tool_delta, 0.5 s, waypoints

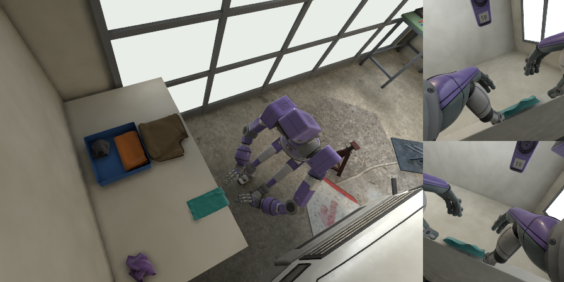R 335 1478 493, -71 -12 -70, 11 -99 6, 60, tips 15 9 124, 21 84 125, 4 84 125, -13 85 121. L 391 1479 382, -98 -12 -15, -11 99 -5, 60, tips 15 -9 124, 21 -84 125, 4 -84 125, -13 -85 121. Base. Camera 1469, 13 87 47, 99 -15 0

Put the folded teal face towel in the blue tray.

R513495551499501499498t500500500i500500500m500500500r500499500 L495505545501500500498t500500500i500500500m500501500r500500500 B500500500
